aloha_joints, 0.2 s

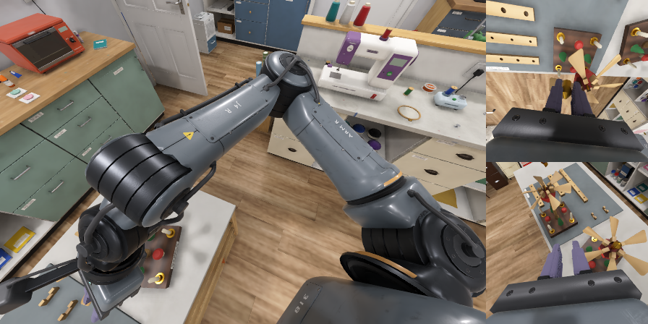R joints 102 15 -80 116 -53 5 -73, 334 178 354, -3 70 -72, 100 4 1, 23. L joints 1 135 -27 102 -67 53 -66, 275 570 307, -18 -23 -96, 34 -93 16, 21. Torso joints 442. Base. Camera 209 -47 719, 37 -35 -86, -69 -72 0
[0.025, 2.352, -0.474, 1.786, -1.170, 0.928, -1.160, 0.22, 1.781, 0.258, -1.404, 2.018, -0.918, 0.095, -1.278, 0.24, 0.442, 0.000, 0.000, 0.000]

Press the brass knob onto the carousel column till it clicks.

[-0.029, 2.372, -0.427, 1.784, -1.229, 1.015, -1.049, 0.00, 1.782, 0.258, -1.403, 2.017, -0.919, 0.096, -1.278, 0.24, 0.441, 0.000, 0.000, 0.000]
